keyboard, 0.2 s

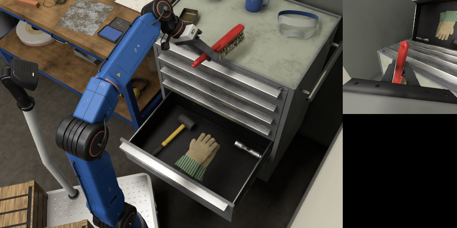R 59 1028 953, 67 73 -12, -57 61 55, 30. Camera 2080, -8 82 56, 100 9 0

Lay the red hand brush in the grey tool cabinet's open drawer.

> a16 f5 s47 e4 l1 x30
